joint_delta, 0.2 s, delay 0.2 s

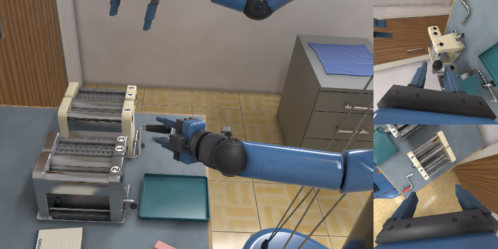R joints 3 40 82 8 -109 105, 676 -220 344, 21 12 -97, 95 -27 17, 94. L joints -5 -9 95 66 -37 0, 536 55 194, 73 -61 -30, -2 42 -91, 43. Torso joints 820. Camera 426 798 828, 5 -77 -63, -99 -12 6

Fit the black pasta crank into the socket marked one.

R500499502500499500500 L514453551502485496507
